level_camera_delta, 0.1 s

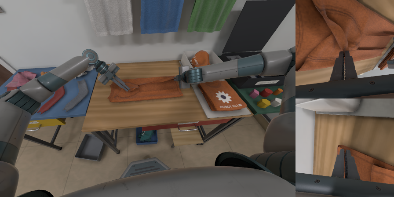R 204 509 577, -9 70 71, 9 72 -69, 5. L -134 493 462, 63 76 -12, 68 -47 56, 4. Base. Camera 540, 0 79 61, 100 0 0

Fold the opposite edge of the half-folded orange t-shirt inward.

R500500500500500500502 L500500500500500500502
